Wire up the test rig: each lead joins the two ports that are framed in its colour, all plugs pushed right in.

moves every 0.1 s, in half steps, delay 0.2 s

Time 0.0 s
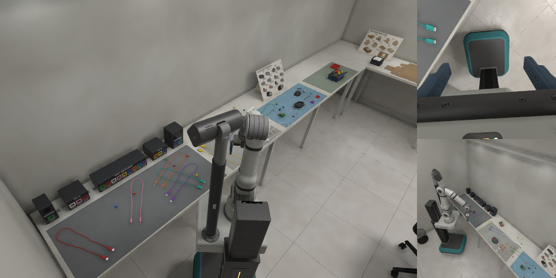C541 R559775535500600500600500499110e554662460

hold
B500500502
B500500509
B499500519
B499500533
R498500499 B499500546
B499500558
B499500569
B499500579
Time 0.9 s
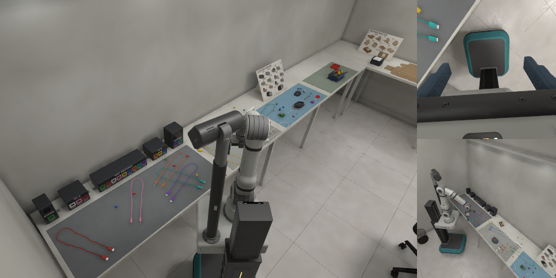C541 R553775535500600500600500505110e553662459

R498500499 B499501590
B499501599
B498501607
R501498498500498500500 B499502613
B499503619
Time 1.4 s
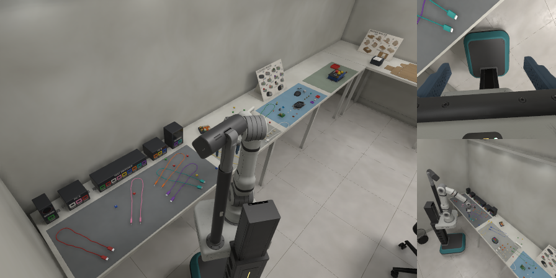C541 R534775532500600500597500526110e549662458

B498502623
B496501625
B499505621
B500506617
B496501606
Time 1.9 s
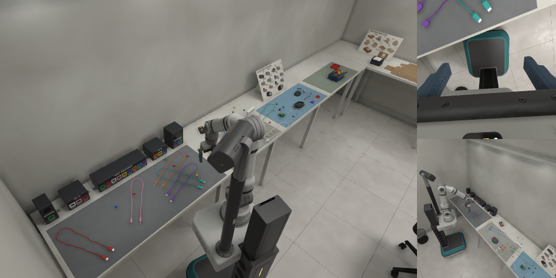C541 R512774522500600500586500552110e546662455

B496502603
B498507592
B496504583
R505500503 B495502578
B498506569
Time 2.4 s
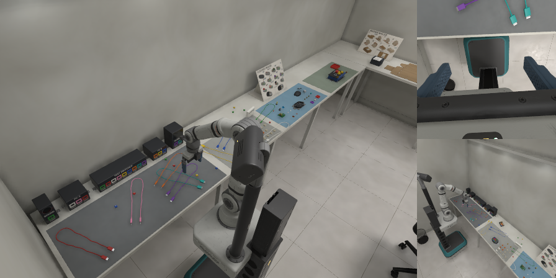C541 R486775504500600500566500575110e540662451

B497506561
B496504551
R513496506499502502500 B498506543
R501500503 B500507532
hold
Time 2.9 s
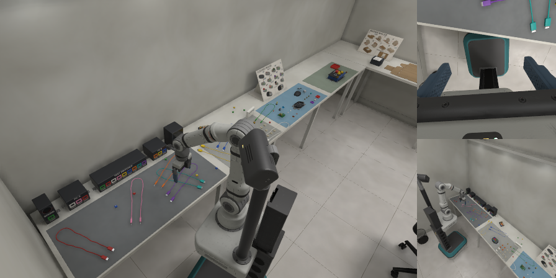C541 R478774490500600500550500587110e539662448

B500505516
B502506518
B503506527
B504506535
B506506545
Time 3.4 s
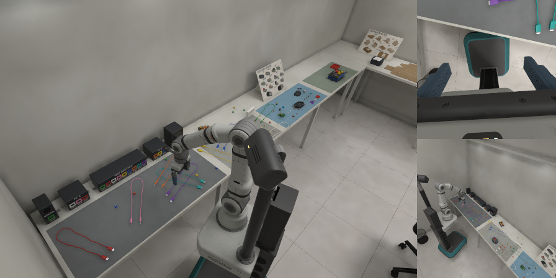C541 R474775486500600499546500589110e539662447

B507507555
B508506563
B509506571
B510507579
R499500497 B511507586
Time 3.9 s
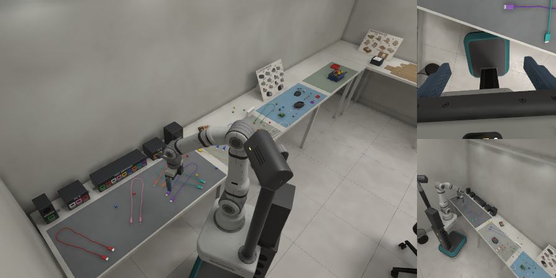C541 R467775476500600499535500594110e536662446

R497500497 B510506592
B511508597
B513510600
B513509603
B511506603
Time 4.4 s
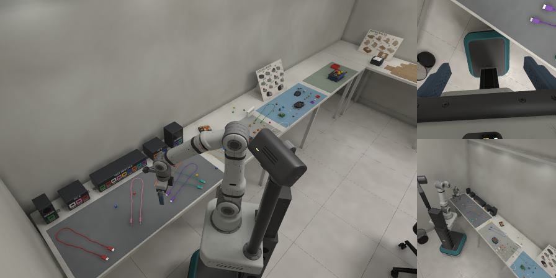C541 R455774452500600499507501600110e529662441

B514510603
B516513595
B512506583
B511506589
B514512580
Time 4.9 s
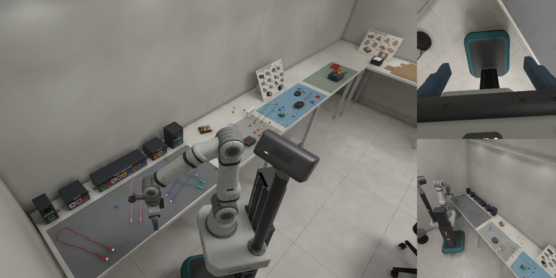C541 R449775420501600500477500597110e524662435

B510508572
B507505571
B508509570
B507511562
R499504488 B503507554
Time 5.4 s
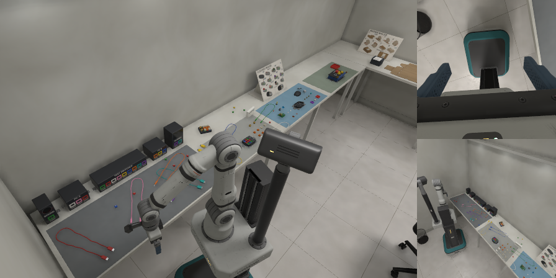C541 R454774394500600499448501585110e520662427

B503508553
B502511543
B500510537
B499510532
B499511523
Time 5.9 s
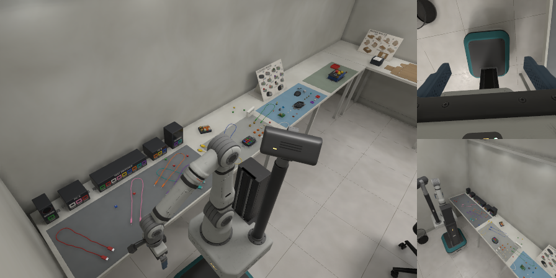C541 R459775376501600500435500576110e519662423

R500502496
R498502499
hold
hold
hold
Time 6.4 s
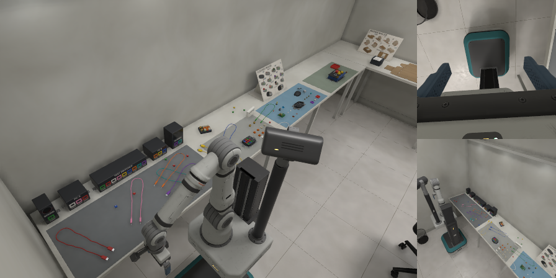C541 R461775375501600500432500573110e519662423

hold
hold
hold
hold
hold
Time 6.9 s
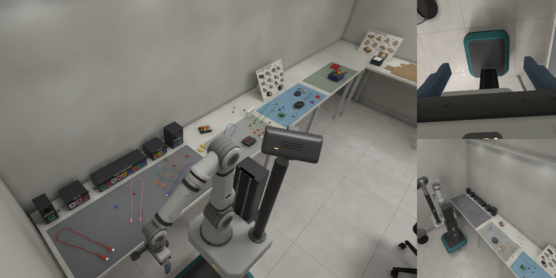C541 R461775375501600500432500573110e519662423

R482512511499488502496 B500500500
R461526522496474505489
R438542535493462506500
R424550544490452507491
R417556550490446507500
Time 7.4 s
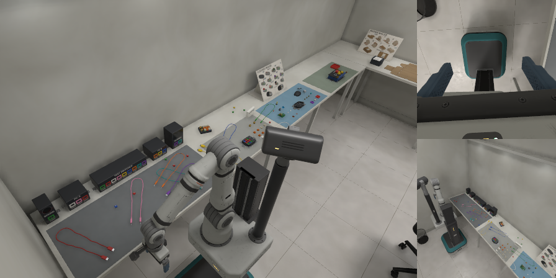C541 R458777377499600499426500567100e517662422

R415558551490444507493
R413558550490444507500
R415558551489444504492
R415558551488442503500
R417558550488442501493
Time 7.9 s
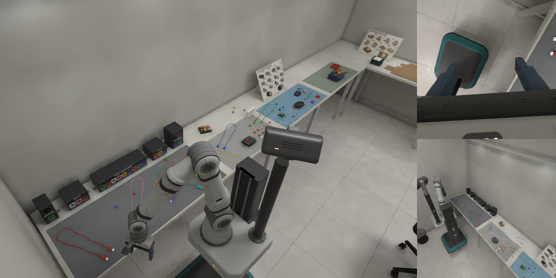C541 R435793390498599487402501521080e493667417

R417558550488444501500
R419558551489444499492
R419558551487444499500
R419556551488444497493
R421556552489444495500
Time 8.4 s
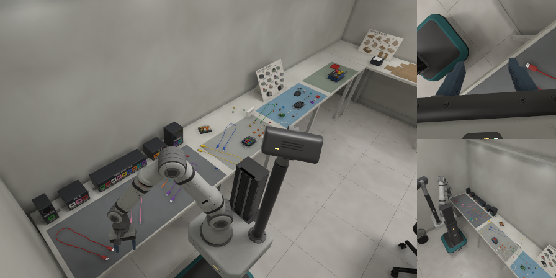C541 R416806402506597478403501476061e470677421

R421558552491444496492
R423558552492444494500
R423556552493444492494
R425556553493446492500
R428552551493448492496
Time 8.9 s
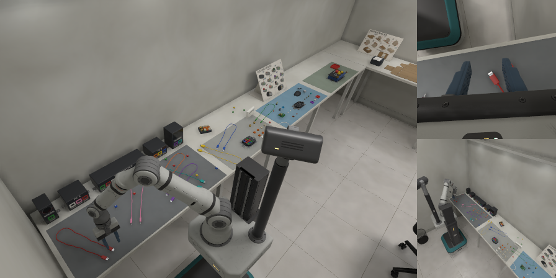C541 R393822416525594476431501428041e441704430

R443542542494458493500
R458530529498470495500
R478514514
R492504503500496500500
R500498500
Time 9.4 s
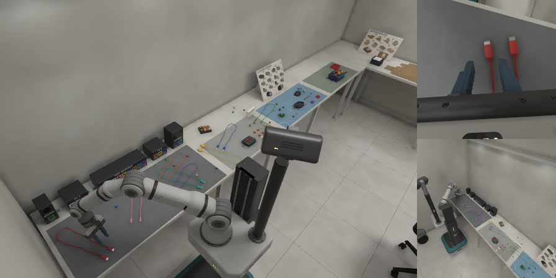C541 R378833426539591483460500408036e430724433

hold
R501502498502500501497
R510514493
R519530487499498502495
R528548482499496502500
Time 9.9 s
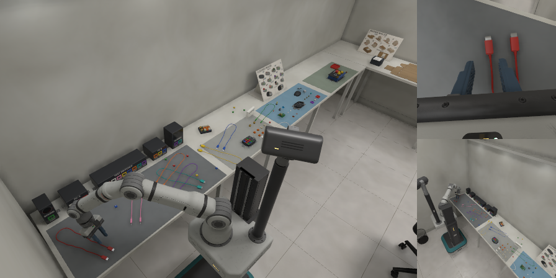C541 R378834427539591484462500407033e429726432

R533556480500496500500
R527556484
R516546490500498500500
R506530496
R503516499
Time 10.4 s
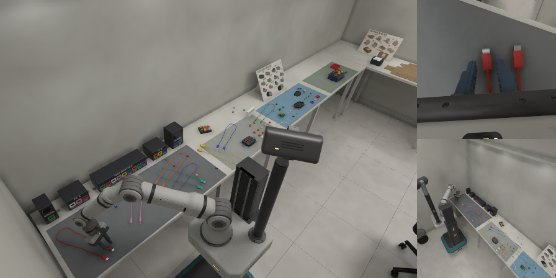C541 R384846422539591485464500407029e428730430

R500508500
hold
hold
R500504500500500500471
hold
hold
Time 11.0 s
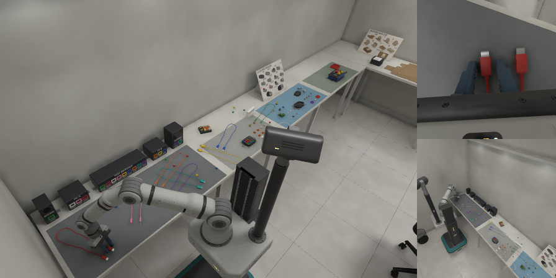C541 R385849422539591485465500406029e427731430

hold
hold
hold
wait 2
R498484510500506500500
R493464519500512500500
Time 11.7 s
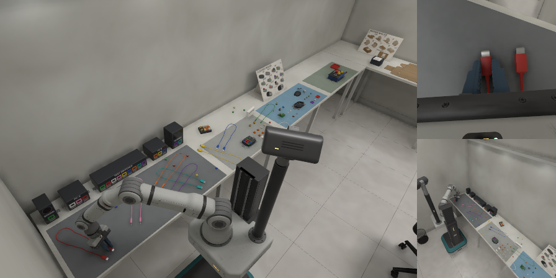C541 R385849422539591485465500406015e427731430

R484452539500524500500
R479454554500536500500
R473462567500542500500
R471468572500546500500
R470470574500546500500
